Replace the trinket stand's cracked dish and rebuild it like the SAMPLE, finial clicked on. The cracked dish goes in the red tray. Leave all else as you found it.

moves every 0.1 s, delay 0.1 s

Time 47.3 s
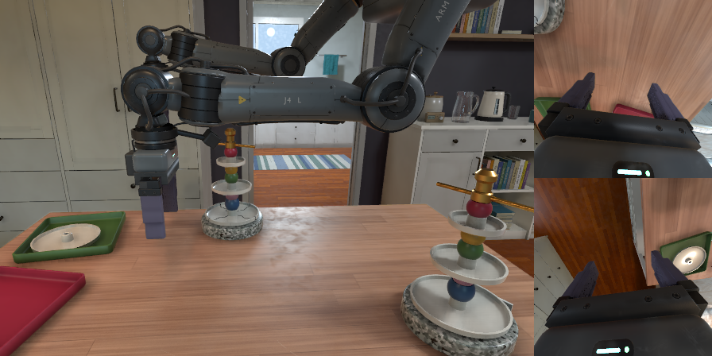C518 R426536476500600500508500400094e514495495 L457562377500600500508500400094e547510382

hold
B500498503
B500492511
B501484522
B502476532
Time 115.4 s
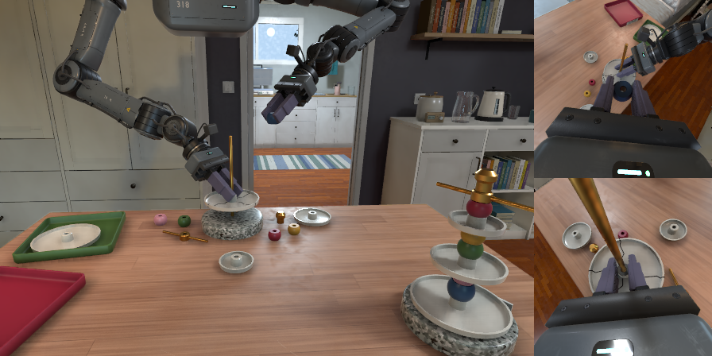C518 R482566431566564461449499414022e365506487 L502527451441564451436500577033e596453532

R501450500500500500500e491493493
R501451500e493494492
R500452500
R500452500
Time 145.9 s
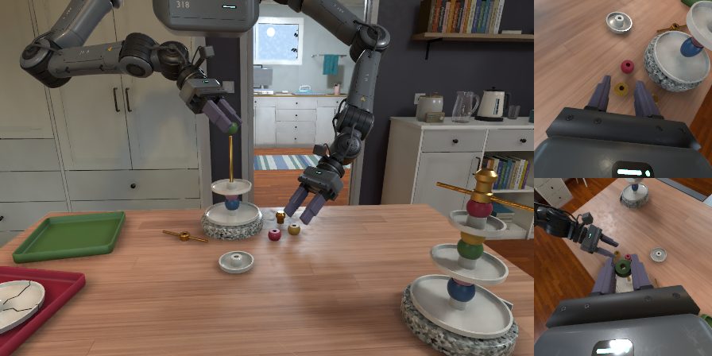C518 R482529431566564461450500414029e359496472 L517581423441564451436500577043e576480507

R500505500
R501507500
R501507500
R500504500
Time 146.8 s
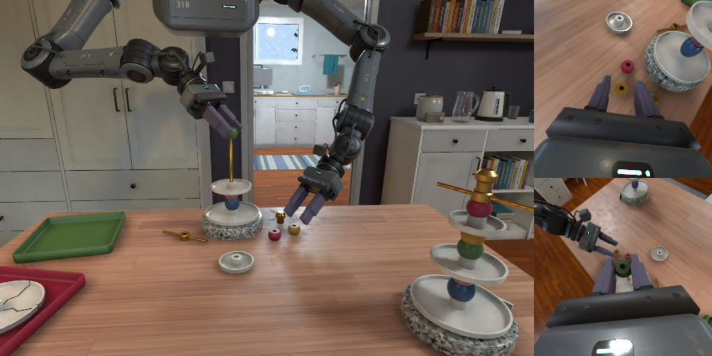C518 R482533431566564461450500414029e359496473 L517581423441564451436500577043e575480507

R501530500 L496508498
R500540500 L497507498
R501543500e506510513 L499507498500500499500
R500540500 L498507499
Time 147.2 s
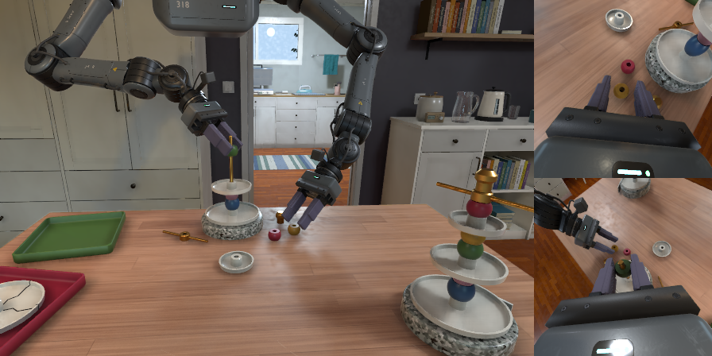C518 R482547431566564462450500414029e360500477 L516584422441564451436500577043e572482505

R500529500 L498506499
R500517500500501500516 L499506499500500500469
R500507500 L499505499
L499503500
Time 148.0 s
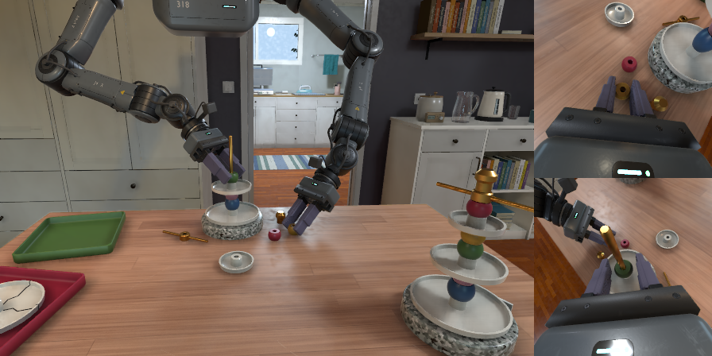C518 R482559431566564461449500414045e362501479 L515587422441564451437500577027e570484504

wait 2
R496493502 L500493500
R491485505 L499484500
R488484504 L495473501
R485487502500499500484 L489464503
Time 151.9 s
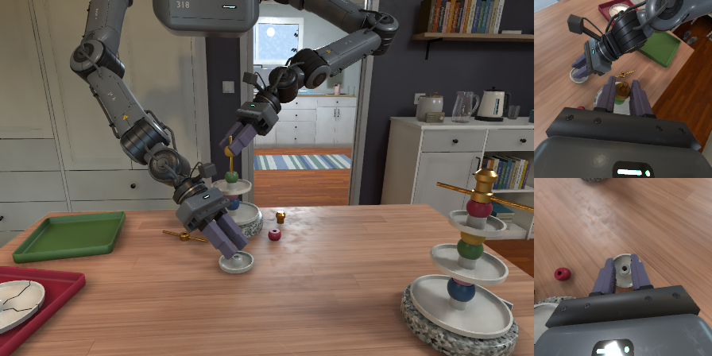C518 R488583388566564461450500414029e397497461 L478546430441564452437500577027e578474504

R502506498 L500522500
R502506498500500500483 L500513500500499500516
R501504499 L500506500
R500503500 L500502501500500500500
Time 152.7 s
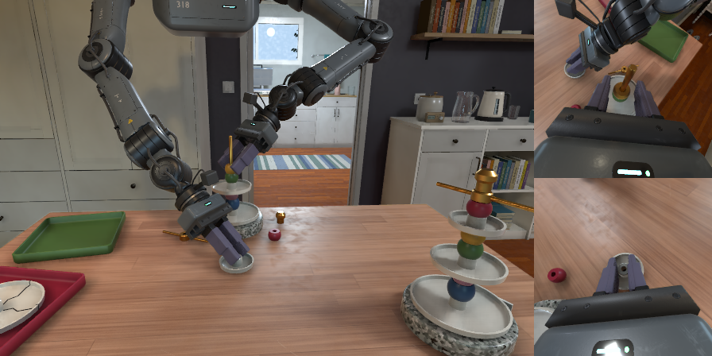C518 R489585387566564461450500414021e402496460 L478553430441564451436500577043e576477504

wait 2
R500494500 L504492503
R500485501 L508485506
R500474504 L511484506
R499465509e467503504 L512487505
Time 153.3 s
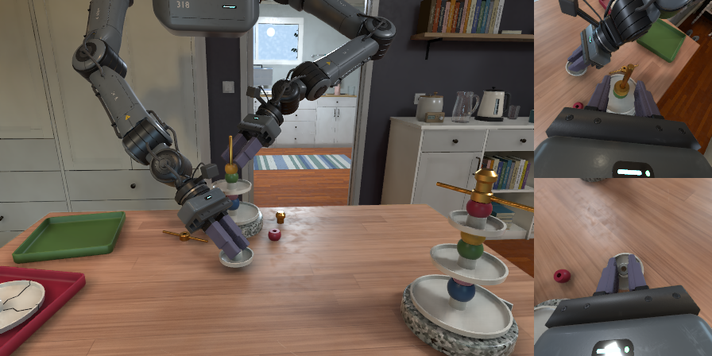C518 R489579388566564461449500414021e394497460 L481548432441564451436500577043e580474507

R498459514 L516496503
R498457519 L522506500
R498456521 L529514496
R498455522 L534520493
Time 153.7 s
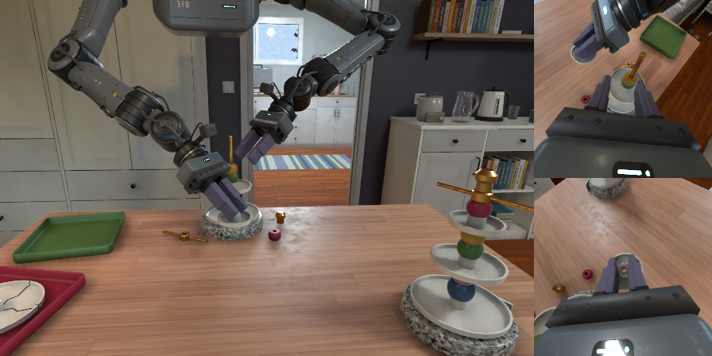C518 R487560396566565461449500414021e379497462 L491550432441564451436500577043e583471511

R498454522 L531527489
R498455523 L522533485
R497457525 L515538481
R497460529e484498505 L512540478
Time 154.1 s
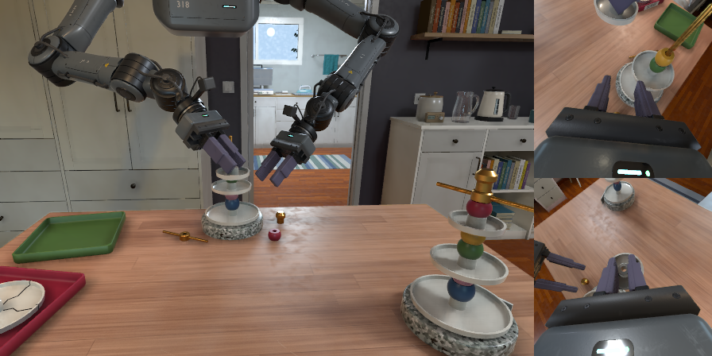C518 R486540407566564461449500414021e368494463 L502564426441564451436500577043e580475509

R496465534 L509539478
R496470537 L508535481
R496477537 L507526486
R497483534 L505516492
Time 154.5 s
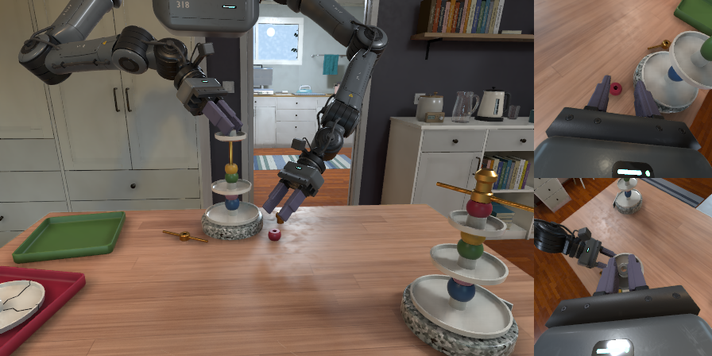C518 R483526423566564461449500414020e362494467 L505579418441564451436500577043e571482502

R497492525 L502507496
R498501516
R500507507 L500500500
R500509502
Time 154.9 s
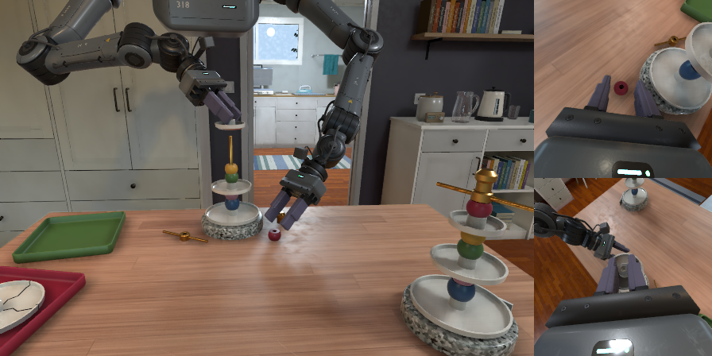C518 R482526430566564461449500414020e359494469 L506581417441564451436500577043e569483502

R500506500
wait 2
R500500500
hold
R500502500
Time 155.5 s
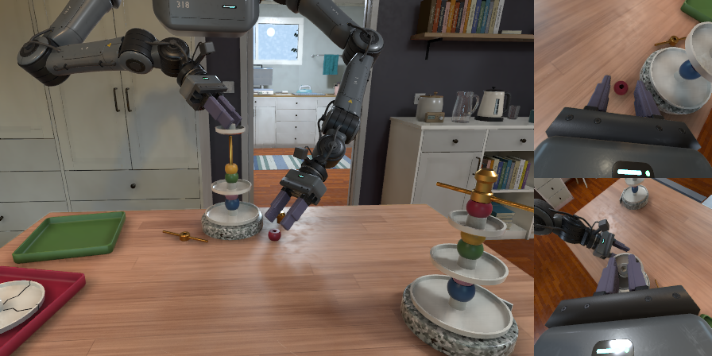C518 R482527431566564461450500414020e359494470 L506581417441564451436500577043e569483502

R500505500
R500507500
R500507500
R500504500
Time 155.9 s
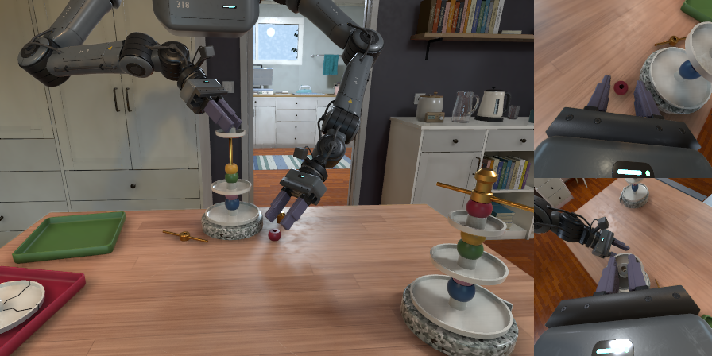C518 R482530431566564461450500414020e359495471 L506581417441564451436500577043e569483502

hold
hold
R500508500 L498504498
R500517500 L496508496
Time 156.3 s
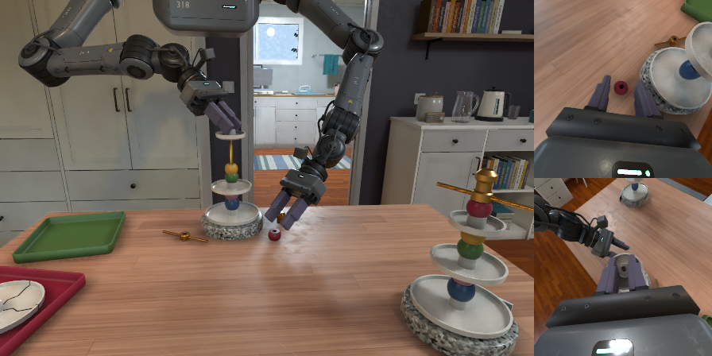C518 R482532431566564461450500414020e359495471 L506581416441564451436500577043e569484501

R500527500 L495509497
R500533500 L497509497
R500527500 L498509498
R500517500500501500510 L498508498500500500469
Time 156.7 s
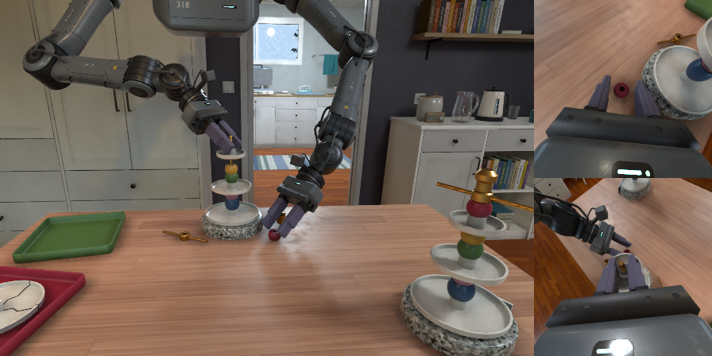C518 R482544431566564461450500414020e359497474 L504586415441564451436500577043e565486499

R500508500500501500509 L498505499
R500502500500500500500 L500503499
hold
L500501500
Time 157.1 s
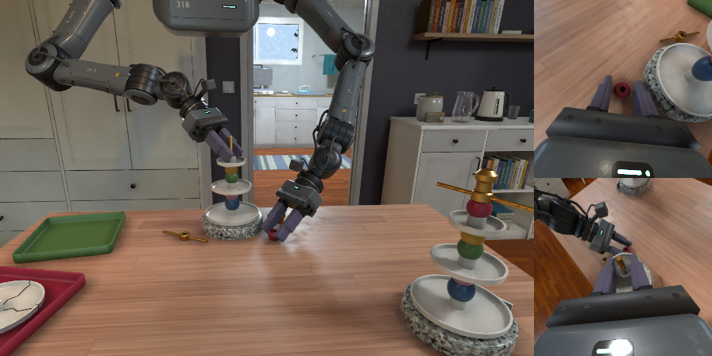C518 R482546431566564461449500414030e360498475 L503587414441564451436500577028e563487499

R500500500
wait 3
R496492503 L500493500
R491485505 L499485501
R488483507 L497472502
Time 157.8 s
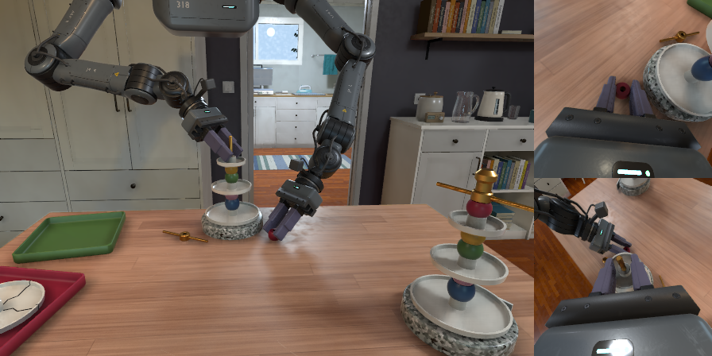C518 R481544431566564461449500414029e357497475 L503585415441564451436500577027e565486499

R486485509500500500509 L494463506
R481491511e480493510 L491456510e525477507
R476499513 L487454513
R476508509 L486454514
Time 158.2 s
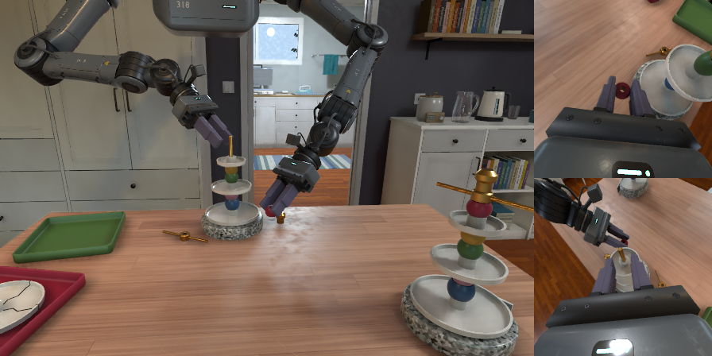C518 R473539436566564461449500414029e348493479 L500568418441564451436500577027e576476503

R478516501 L486453514
R483524491 L487453513
R487532484 L486454514
R488537479 L482454512
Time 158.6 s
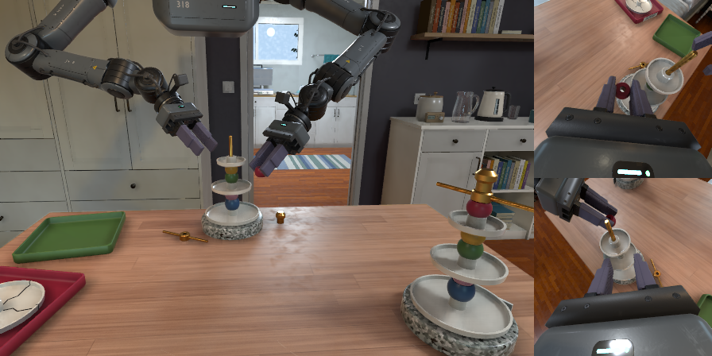C518 R465547434566564461449500414038e344491481 L494547424441564451436500577027e584468507

R488541477 L477457512
R487542475 L474464509
R486541476 L473472507
R486539477 L477484504
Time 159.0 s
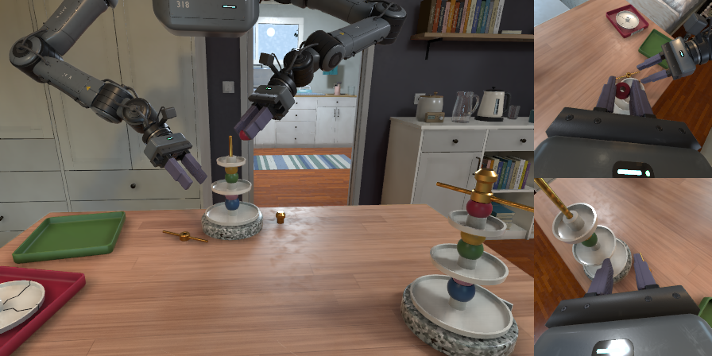C518 R459566424566564461449500414038e348494480 L484529429441564451436500577027e584465505

R488537480 L484495502
R492527485 L491503501
R494516491 L498509501
R497508496 L500507500
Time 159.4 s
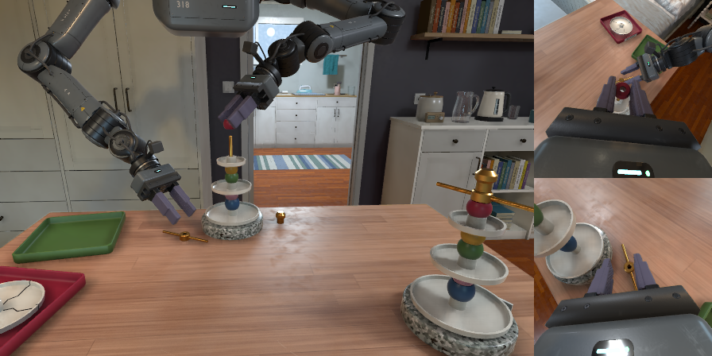C518 R455579416566564461449500414038e353496478 L478528430441564451436500577027e582466503

hold
hold
hold
L500503501
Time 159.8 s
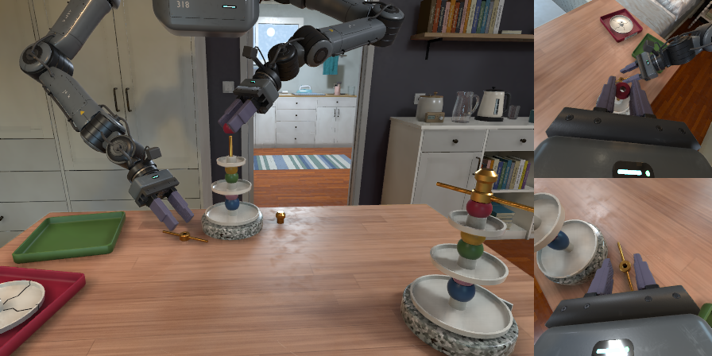C518 R454581415566564461449500414038e354497478 L478529430441564451436500577027e582467503

L500505501
R500500500 L500507501
L500507500
L500505500
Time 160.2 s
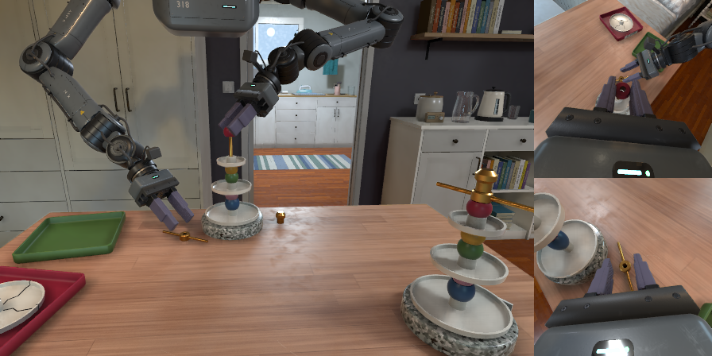C518 R454581415566564461449500414038e354497478 L478532430441564451436500577027e582468504

hold
hold
hold
R502504498 L500505500
R505508497 L500511500e498502498
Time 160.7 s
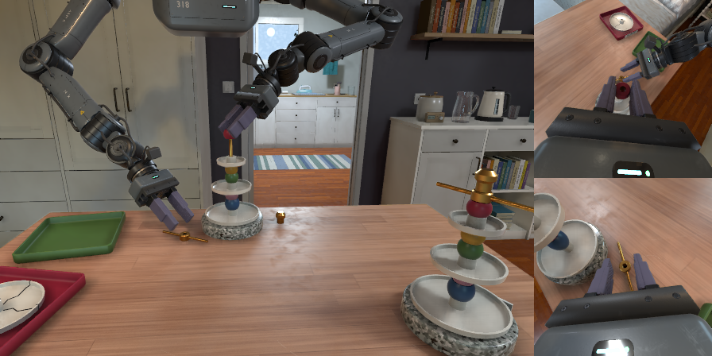C518 R454581415566564461449500414038e355497478 L478533430441564451436500577027e581469504

R506509498 L500518500
R504509498 L500522500
R502508498 L499519500
R502508498500500500474 L500511500500500500516
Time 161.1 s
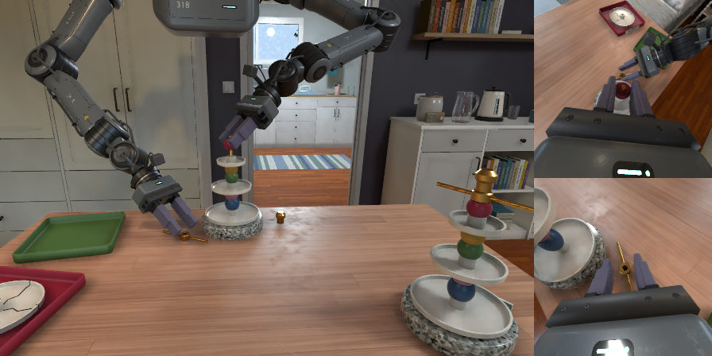C518 R456585414566564461449500414038e358499477 L478541430441564451436500577027e580472503

R501506499 L500506500
R500503500
R500501500
hold
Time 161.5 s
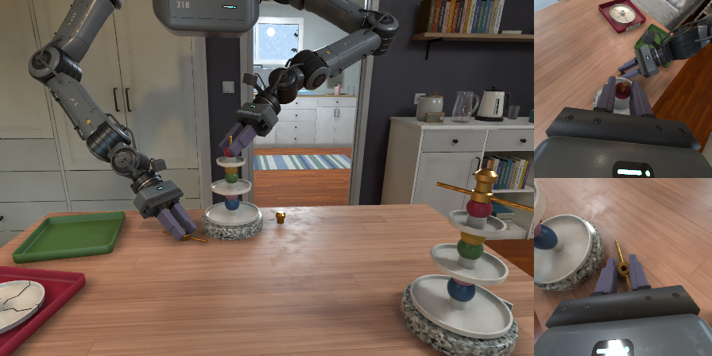C518 R457587414566564461449500414023e360499477 L478543430441564451436500577037e579472503

hold
hold
hold
R500494500 L504492503
R500485500 L508485506
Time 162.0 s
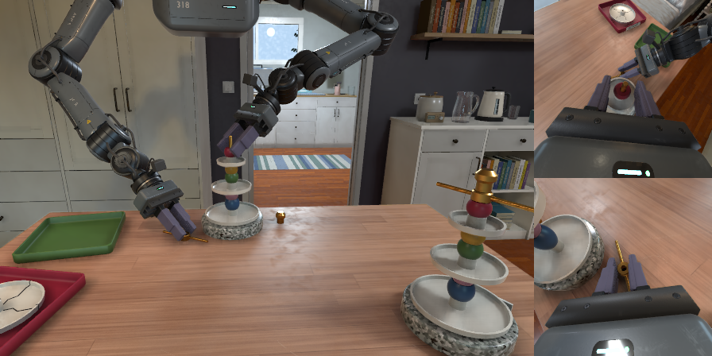C518 R456586414566564461449500414023e359499477 L478542431441564451436500577043e580471504

R504471502 L510485507
R506461506 L511489508500500500497
R510456510 L513500508
R513454513 L516513508
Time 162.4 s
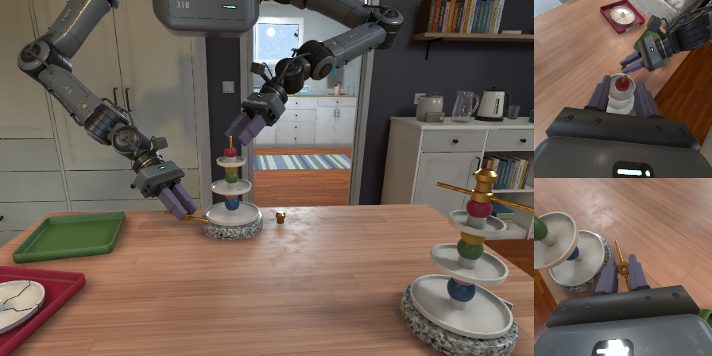C518 R459570416566564461449500414023e352495477 L484538434441564451436500577043e584468509

R514453514 L521526508
R513452514 L525535507
R514452514 L526539504
R515453514e498495496 L524542501
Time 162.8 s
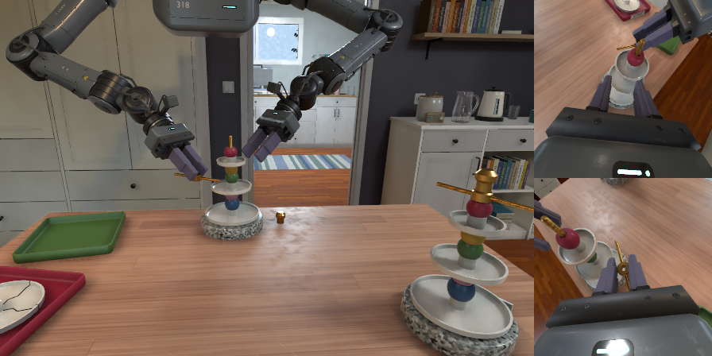C518 R465549423566564461449500414023e347491475 L494552437441564452436499577040e585470514

R518456513e504499494 L523543499
R523458512 L523542500
R527464510 L523540500
R529471508 L521537500
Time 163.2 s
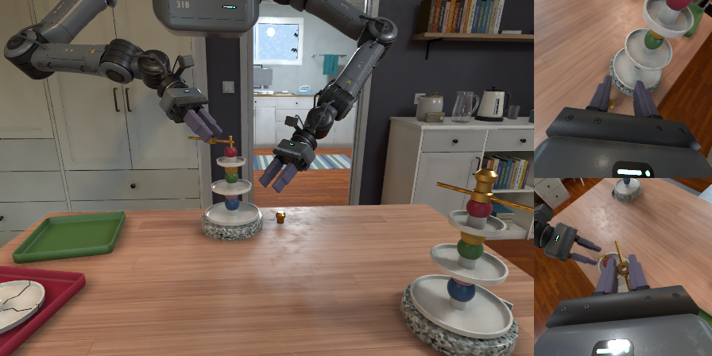C518 R475531428566564461449500414023e352491471 L504571437441564452436499577040e582476515

R524484506 L515527500
R516495504 L509516500
R508504503 L504508500
R502509501 L501502500
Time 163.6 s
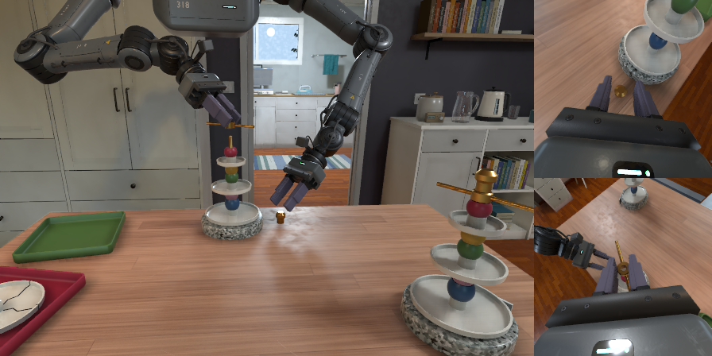C518 R482527430566564461449500414023e359493469 L509579437441564451436500577040e580479515

R500507500
hold
hold
hold
R499503501
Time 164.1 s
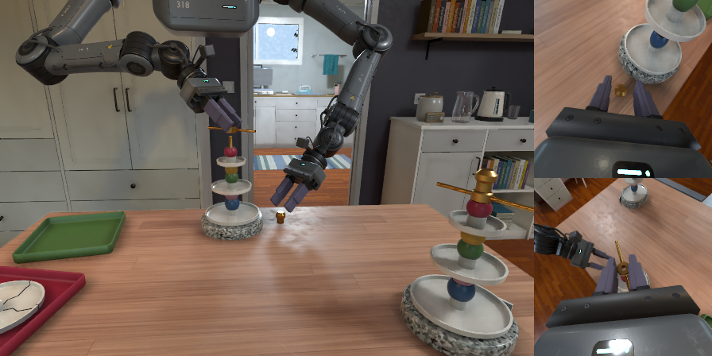C518 R482529430566564461449500414023e359494469 L509579437441564451436500577040e580479515

R499505501
R499507501500499500500
R499507500
hold
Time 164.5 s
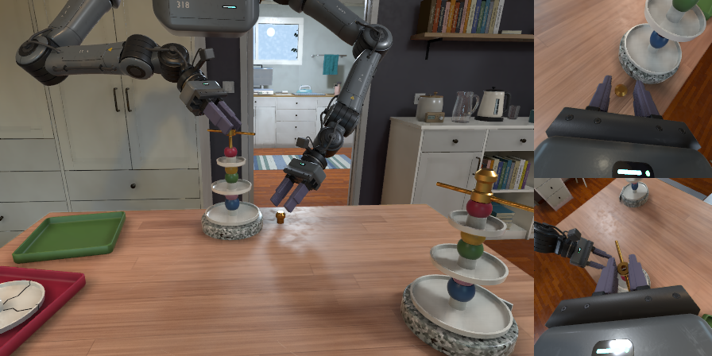C518 R482531431566564462450500413023e358494470 L509579437441564451436500577040e580479515

R500501500
hold
hold
R500505500 L497507497
R500511500 L494514494
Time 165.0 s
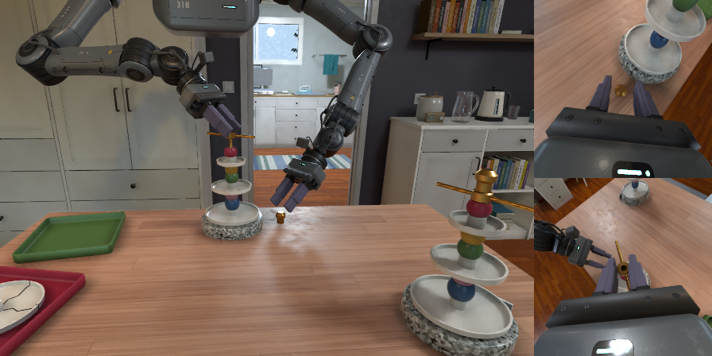C518 R482532431566564462450500414023e358494470 L509580437441564451436500577040e579480514

R500513500 L494516495
R500511500500500500515 L497514498499500500472
R500506500 L499509499
L499504500
